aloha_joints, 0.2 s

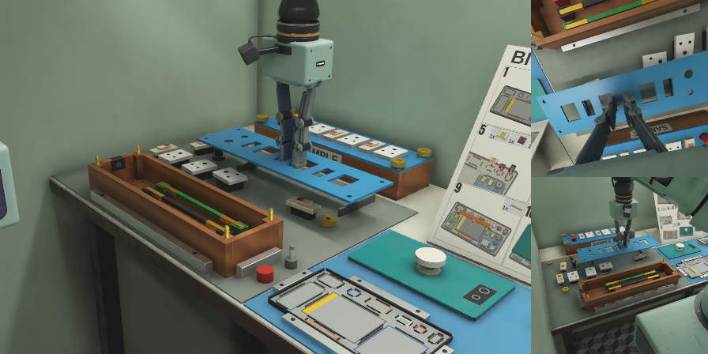R joints -39 66 -64 95 -114 -64 135, 563 -15 880, 1 0 -100, 0 100 0, 15. Torso joints 393. Base. Camera -69 -619 1200, 64 67 -38, 73 -68 2
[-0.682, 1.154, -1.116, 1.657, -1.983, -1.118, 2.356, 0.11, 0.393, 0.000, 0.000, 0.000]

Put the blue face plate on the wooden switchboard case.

[-0.814, 1.053, -1.160, 1.886, -1.996, -1.072, 2.289, 0.07, 0.393, 0.000, 0.000, 0.000]
